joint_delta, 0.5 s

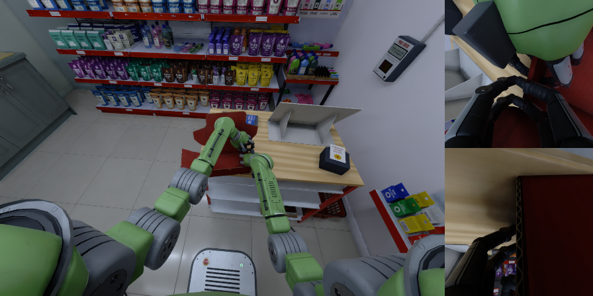R joints -10 -9 37 69 20 -64 -75, 628 -96 887, 66 14 -74, -20 98 1, 5, tips 19 -6 144, 18 15 143, -18 15 144, -18 -6 144. L joints -17 28 31 36 52 -85 -30, 656 -97 947, 23 -53 -81, -29 76 -58, 0, tips 18 0 144, 18 -8 147, -18 -12 148, -18 -5 142. Torso joints 782. Base. Head 5 52. Camera 98 7 1623, 62 5 -78, 8 -100 0

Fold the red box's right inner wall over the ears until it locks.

R495487499511487512503496t500520488i500474487m500474486r500529481 L519436605540550383569560t500543502i500473500m500476499r500547504 T499
